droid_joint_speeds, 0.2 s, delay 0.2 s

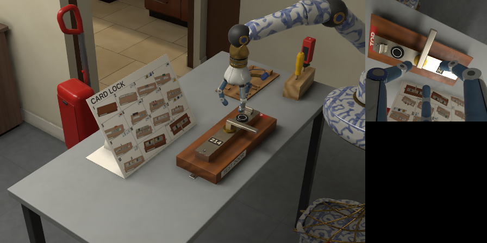R joints -56 44 -2 60 3 77 -29, 387 477 206, -3 0 -100, 12 99 -1, 60, tips 0 -38 147, 33 19 147, -32 19 147. Torso joints 582. Base. Camera -385 1779 1151, 51 -65 -56, -79 -61 0

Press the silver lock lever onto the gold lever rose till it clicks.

[-0.01, -0.01, 0.00, 0.02, 0.00, 0.00, 0.01, 0.58, 0.000, 0.000, 0.000, 0.000, 0.000, 0.000, 0.000, 0.000, 0.000, 0.000, 0.000, 0.000, 0.00]
